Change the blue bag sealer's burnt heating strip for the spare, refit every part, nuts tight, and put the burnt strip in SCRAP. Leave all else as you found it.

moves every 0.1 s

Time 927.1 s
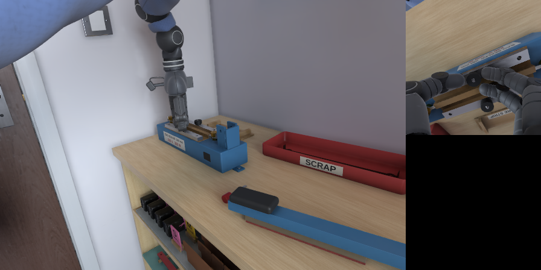C520 R475565446500600500486501599027t500473658i515523660m485522660e515449349

Rm500502500
R499499500500497500500
R499498500500482500500
R499497500500466500500e495490499
R499497500500458500500
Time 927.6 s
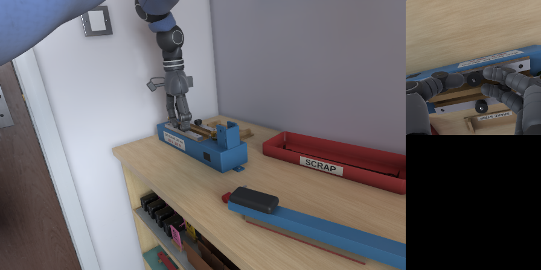C520 R475565446500600500460500592028t500474659i515524660m485524660e514447349

R500497500500457500500e492487499
R499498501500458500500
R499497501500461500500t500501500e492488500
R499500501500475500500i500499500m500499500
R500502500t500505500i500496500m500496500
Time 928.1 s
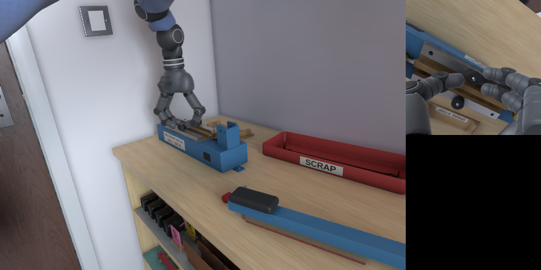C520 R475564446500600500411500546028t500474659i515524660m485524660e509440348

R499502500t500505500i500495500m500495500
Ri500495500m500495500
Rt500503500i500495500m500495500
Rt500498500i500495500m500495500
Ri500495500m500495500
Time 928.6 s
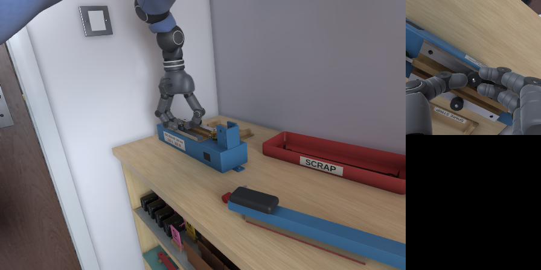C520 R475565446500600500410500544016t500479659i515518660m485518660e509441349

Ri500495500m500495500
Ri500501500m500495500
Rt500508496i500495497m500495497
Rt500516492i500489494m500490494
R500499500500503500500t500521488i500484491m500486490
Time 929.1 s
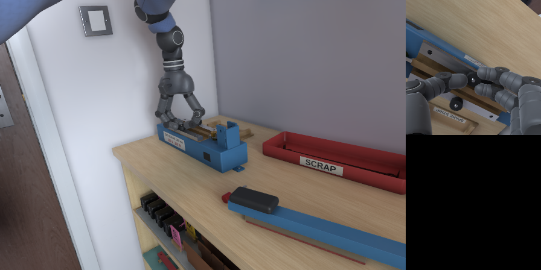C520 R475566446500600500410500544012t500480657i515515660m485513660e509441349

R499498500500520500500t500517491i500485492m500487492
R498498500500538500500t500514493i500487493m500487493e508512500
R498498500500545500500
R498498500500544500500t500516492i500487493m500484492
R499498501500529500500t500518490i500486491m500482490
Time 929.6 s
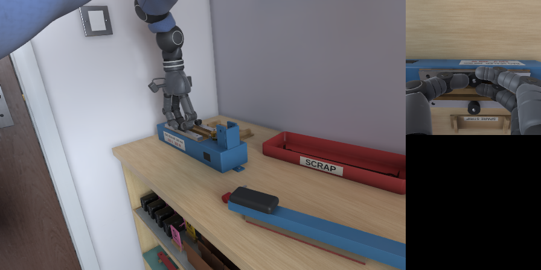C520 R475565446500600499452501588010t500481657i515512660m485515660e513446349

Rt500518489i500486491m500480489
hold
hold
R500499501501516501500e504505498
R499499501501528501500
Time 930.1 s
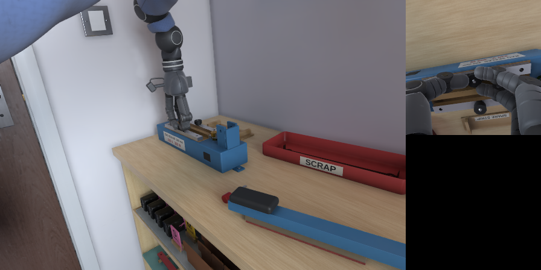C520 R475565446501600500468501595009t500481657i515510660m485516660e514448349

R500498501500521501500
hold
R501498501
hold
Rt500514493i500493495m500484492
Rt500505498i500498498m500494498
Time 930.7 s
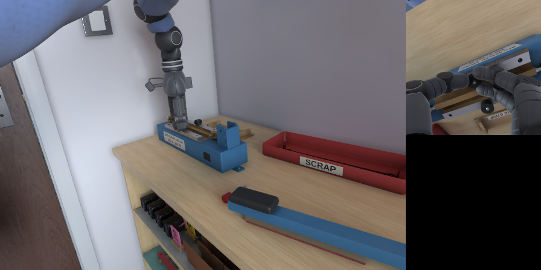C520 R474566446500600499485501599008t500482657i515508660m485516660e515449349

Rt500499500i500501500m500500501
Rt500498500i500503500m500501500
Rt500497499i500505500m500502499
Rt500496500i500506500m500503499
Rt500490502i500518501m500508499
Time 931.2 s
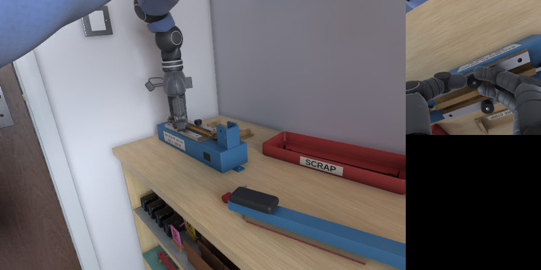C520 R474566446500600500485500599015t500477657i515510658m485520660e515449349

Rt500494501i500521501m500508499
Rt500498501i500520501
R499499500500500500500t500502500i500506500m500501500
R498497500i500498500
R498491500i500495501
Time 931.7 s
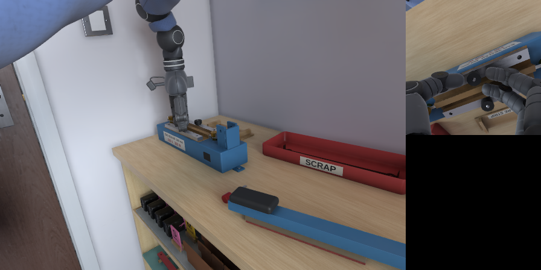C520 R475565446500600500486500599030t500474659i515528660m485526660e515449348

R498484499i500496500m500499500
R501471495500497500500i500498500
R505461488500492500500t500495500i500504500m500505500e493473480
R512467473500483500500t500494500i500505500e490461466
R519479460500475500500i500505500e496467456
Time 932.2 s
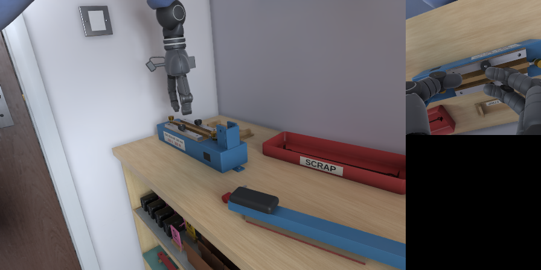C520 R480550437500600500468500595037t500469659i515529660m485529660e512437338

R522490453500471500500e506482452
R523497452500470500500m500501500e510491453
R523500453499470500500e510495454
R522501453499470500500e514503454
R522502452499470500500e515507453
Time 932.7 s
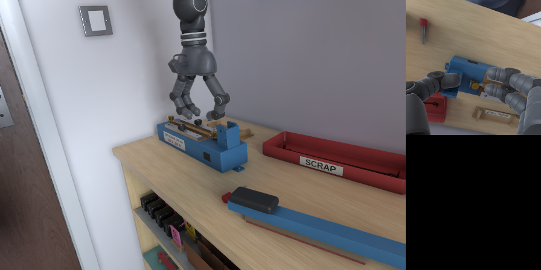C520 R494549412500600501421499562040t500468659i515531660m485530660e518431311

R523503452499470500500e511504453
R523504453499470499500e506502454
R522504453499471499500e504502453
R522504453499471500500e503504453
R523505453499470500500e503507453
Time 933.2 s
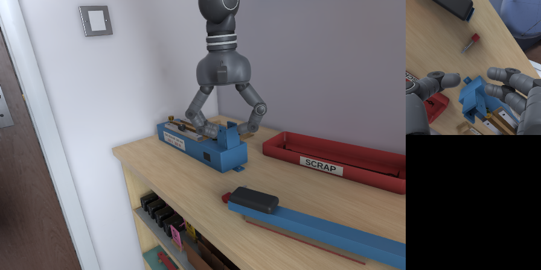C520 R508552386500600501400499510040t500468659i515531660m485530660e523433284

R522506453499470499500e502508453
R522506453499470499500e500509453
R522506453499470500500e499511454
R522507453499471500500e498513454
R522508453499471499500e497514455
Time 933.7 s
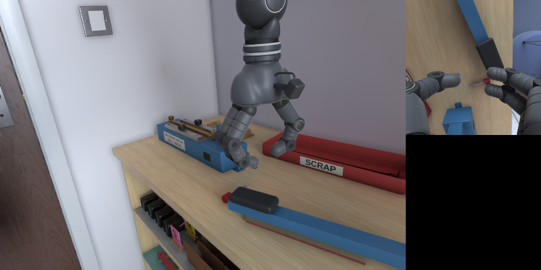C520 R522557360499600500411499454040t500468659i515531660m485530660e523438257

R522509454499470499500e497516456
R522512455499471499500e497519458
R520516459499474499500e498520463
R513521471499482499500e504524475
R507521485499491499500e508523487
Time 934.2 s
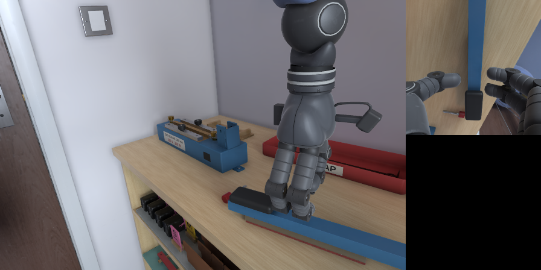C520 R533566340500600500439500420040t500468659i515531660m485530660e523449236

R502514495499496499500
hold
hold
hold
R498512501e507513500
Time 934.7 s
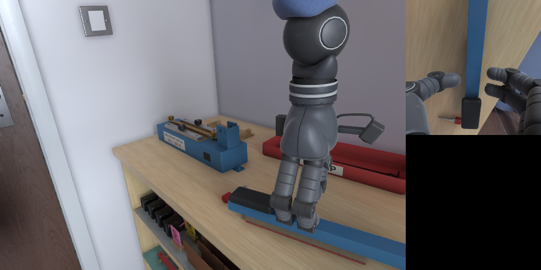C520 R533569339500600500441500419040t500468659i515531660m485530660e524452235

R498525501e514528499
R498522501e512526498
R498510500e505513498
R498502500e502505498
Re501503498
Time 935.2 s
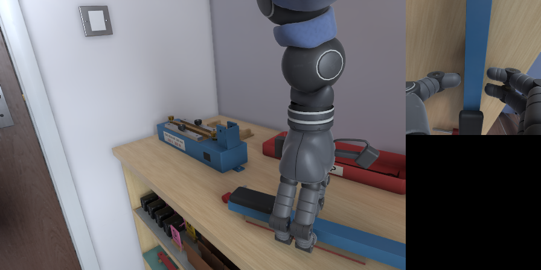C520 R533577339500600500441500419040t500468659i515531660m485530660e529460236

hold
Rt500505500i500496500m500496500
Rt500506500i500495500m500495500
Ri500495500m500495500
Rt500503500i500495500m500495500
Rt500502500i500495500m500495500
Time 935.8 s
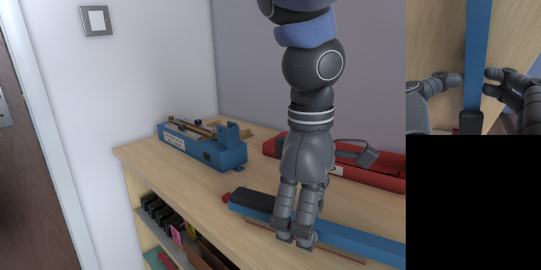C520 R533577339500600500441500419029t500474659i515525660m485525660e529460236

Rt500502500i500495500m500495500
Rt500498500i500499500m500499500
Rt500505497i500496498m500496498
Rt500512493i500491495m500491495
Rt500517490i500487493m500487493
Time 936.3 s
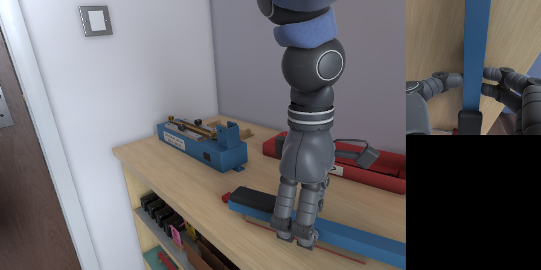C520 R533578339500600500441500419024t500475658i515522660m485522660e529460236

Rt500515492
R499494500t500516493i500485494m500485494
R499491500
R498488501
R498486501t500516492
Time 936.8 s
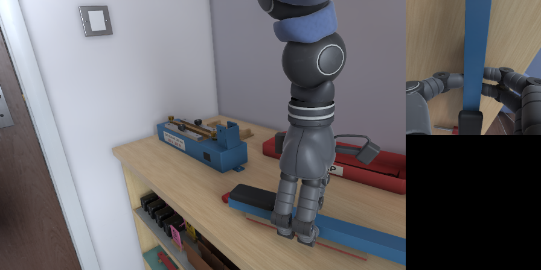C520 R533575339500600500441500419023t500476658i515521660m485521660e528459235

R499483501
R499482500
R499488500
hold
hold
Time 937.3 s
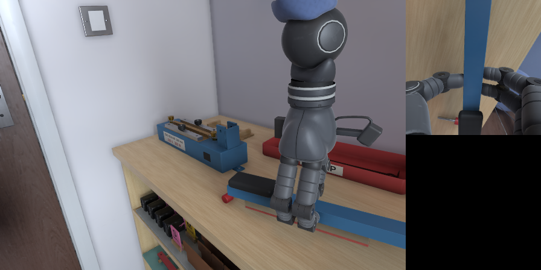C520 R533570339500600500441500419023t500476658i515521660m485521660e527457235

hold
R498485501e496494498
R496472505e494488500
R491466517501501500500e495483509
R487468530501503499500e498479521
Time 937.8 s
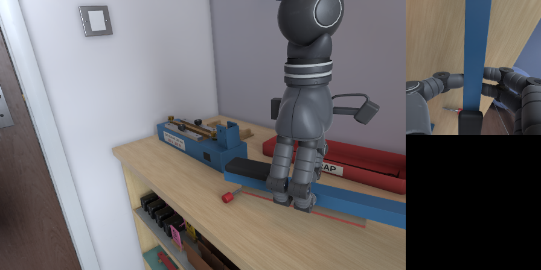C520 R531561342500600501441501420023t500476658i515521660m485521660e525452236

R484473540501503498500e501479531
R481479544502503499500e502481535
R480483546502504499500e502482537
R479485546502504498500e502484539
R479487547502504498500e502487540
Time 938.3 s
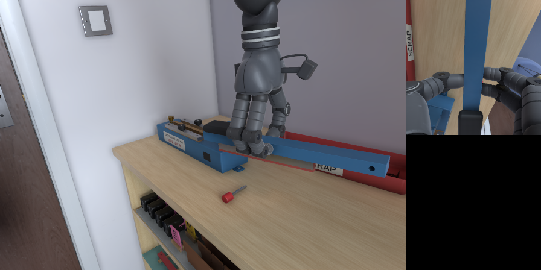C520 R521550366504600503435504424023t500476658i515521660m485521660e524439258

R479488547502504499500e501488540
R479489547503503499500e499488541
R479489548503503498500e499489542
R479490547502504498500e498491543
R479490547502504498500e496492544
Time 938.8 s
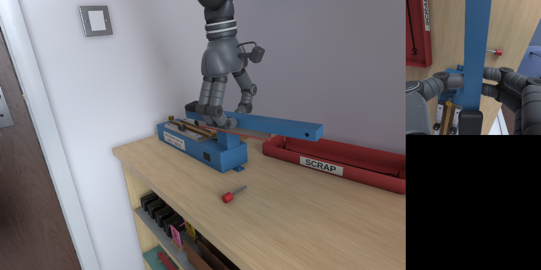C520 R509545392507600505430509429023t500476658i515521660m485521660e522431283

R479490548503503498500e494493543
R479491548503504498500e493493544
R479492547502504498500e491495545
R479493548502503498500e490496546
R479494548502503498500e488497546
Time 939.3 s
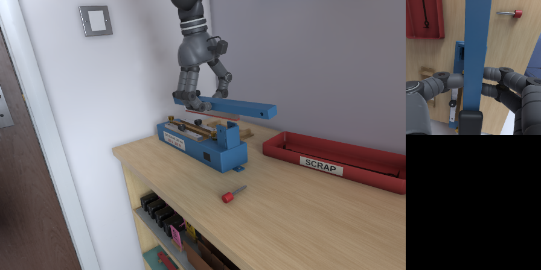C520 R497542418511599508426514434023t500476658i515521660m485521660e515427309

R479494547502504498500e487498546
R478497547502504498500e486500546
R479500547502504498500e485502546
R481508544502503498500e487507545
R483516538502503498500e491512541
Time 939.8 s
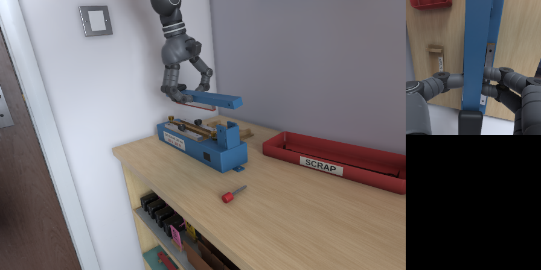C520 R485543443515598509422517440023t500476658i515521660m485521660e505426335

R489522524502502498500e498515529
R495524509e504515515
R499515501
Rt500515493i500485493m500485492
hold
